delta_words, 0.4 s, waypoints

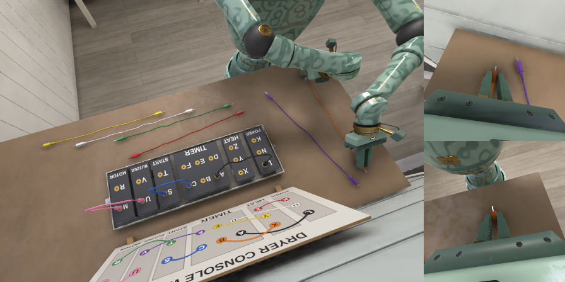R 378 678 574, -18 80 57, 95 0 30, 13. L 507 678 181, 22 71 -67, -95 0 -31, 13. Base. Camera 1534, -2 93 37, 100 2 0

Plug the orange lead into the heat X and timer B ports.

R left 77 up 47 near 16 tipnear 10 ccw 5 tipright 4 close 12 L left 15 up 47 away 34 tipaway 9 ccw 23 tipleft 5 close 13 B500500500
